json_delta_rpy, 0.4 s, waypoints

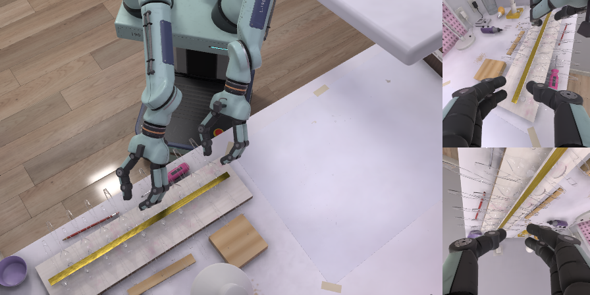R 869 24 154, 73 -10 -67, 31 93 20, 38, tips 0 -31 176, 15 29 178, -15 29 178. L 696 209 156, 71 -10 -70, -32 -93 -19, 38, tips 0 31 177, 15 -29 178, -15 -30 178. Camera 1423 308 1510, -48 -6 -87, -18 98 3

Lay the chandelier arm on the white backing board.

{"right": {"position": {"x": -24.1, "y": -7.8, "z": 33.5}, "rotation": {"roll": -0.1, "pitch": 0.1, "yaw": -0.1}, "thumb": {"thumb_x": 0.0, "thumb_y": -0.1, "thumb_z": 0.0}, "index": {"index_x": 0.0, "index_y": -0.2, "index_z": 0.1}, "middle": {"middle_x": 0.0, "middle_y": 0.3, "middle_z": 0.1}}, "left": {"position": {"x": -24.4, "y": 0.5, "z": 33.0}, "rotation": {"roll": 0.1, "pitch": 0.2, "yaw": 0.1}, "thumb": {"thumb_x": 0.0, "thumb_y": 0.0, "thumb_z": 0.1}, "index": {"index_x": 0.0, "index_y": -0.3, "index_z": 0.0}, "middle": {"middle_x": 0.0, "middle_y": -0.7, "middle_z": 0.1}}}
